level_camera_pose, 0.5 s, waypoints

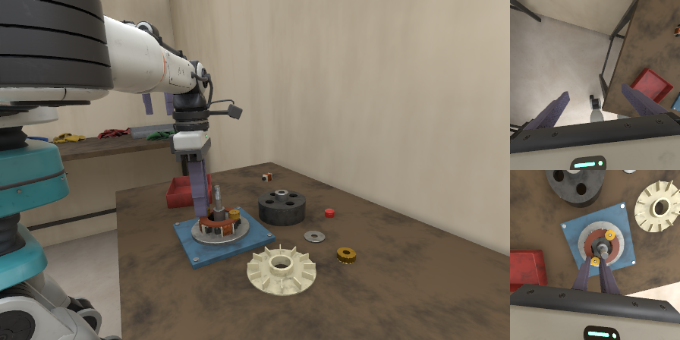R -123 230 506, 0 100 0, 4 0 -100, 21. L -352 53 969, 0 100 0, 78 0 -63, 128. Base. Camera 292, -1 29 96, 100 5 0
R469558376500600500504500400021 L412513492500600500578500437128 B500500500

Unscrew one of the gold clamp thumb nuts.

R469558376500600500532500405036
